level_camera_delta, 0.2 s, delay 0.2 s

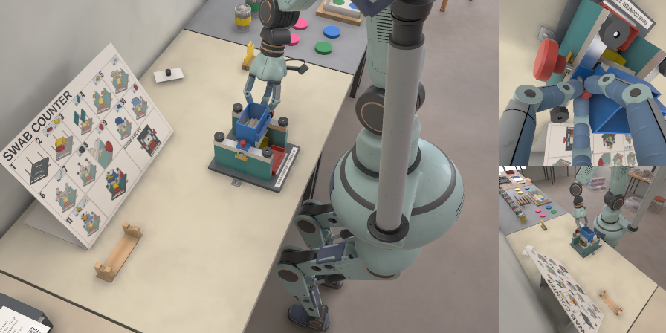R 50 877 932, -13 95 -29, -37 -31 -87, 7, tips 0 -8 144, 11 4 145, -13 5 146. Base. Camera 1013, 2 77 64, 100 -2 0

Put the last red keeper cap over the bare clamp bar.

R500505499500500500493t500507496i483496490m517494491 B500500500
